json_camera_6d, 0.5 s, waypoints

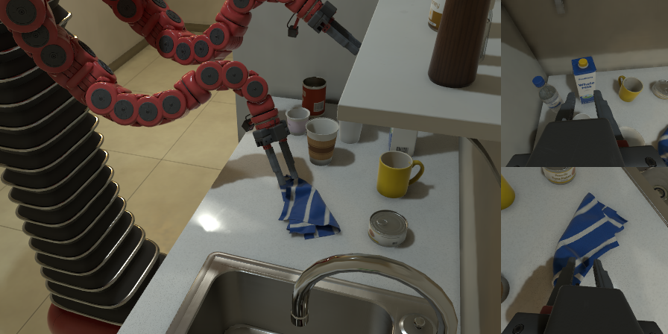R 93 25 1201, 35 92 16, -79 39 -47, 29. L 273 -312 1249, 79 60 13, -31 57 -76, 30. Camera 1703, -4 -81 -59
{"right": {"position": [0.093, 0.025, 1.201], "rotation": [0.495, -0.037, -0.868, -0.793, 0.388, -0.469], "gripper": 0.029}, "left": {"position": [0.273, -0.312, 1.249], "rotation": [0.532, -0.558, -0.637, -0.311, 0.571, -0.760], "gripper": 0.030}}

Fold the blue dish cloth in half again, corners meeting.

{"right": {"position": [0.077, 0.080, 1.147], "rotation": [0.768, -0.253, -0.588, -0.383, 0.554, -0.739], "gripper": 0.032}, "left": {"position": [0.168, -0.177, 1.225], "rotation": [0.544, -0.322, -0.775, -0.604, 0.491, -0.628], "gripper": 0.036}}
